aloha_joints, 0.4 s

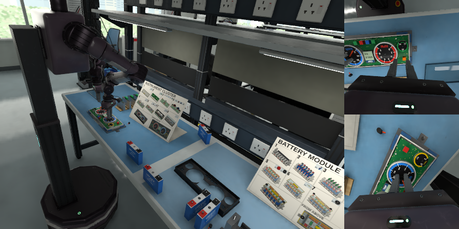R joints 57 11 -110 95 -66 -35 47, 263 6 59, 0 0 -100, -82 -57 0, 12. L joints 54 57 -100 120 -62 -36 136, 271 200 107, 0 0 -100, 16 99 0, 23. Torso joints 857. Base. Camera -232 -1141 764, 60 64 -48, 75 -65 9
[0.937, 0.999, -1.740, 2.092, -1.075, -0.632, 2.369, 0.20, 0.992, 0.198, -1.921, 1.658, -1.143, -0.609, 0.828, 0.11, 0.857, 0.000, 0.000, 0.000]

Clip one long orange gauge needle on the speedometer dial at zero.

[0.937, 0.999, -1.740, 2.092, -1.075, -0.632, 2.370, 0.20, 0.985, 0.197, -1.927, 1.645, -1.128, -0.611, 0.813, 0.00, 0.857, 0.000, 0.000, 0.000]
